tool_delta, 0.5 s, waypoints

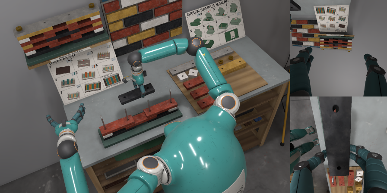R -144 1177 1048, 0 100 1, -39 -1 92, 49, tips 0 -34 145, 12 32 147, -12 32 146. L -437 961 761, -27 24 93, -96 0 -28, 126, tips 0 75 145, 12 -74 147, -12 -74 147. Base. Camera 1421, -8 76 65, 99 10 0

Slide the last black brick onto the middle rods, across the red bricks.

R517468512500501499486t500535486i500470490m500471491 L500500499
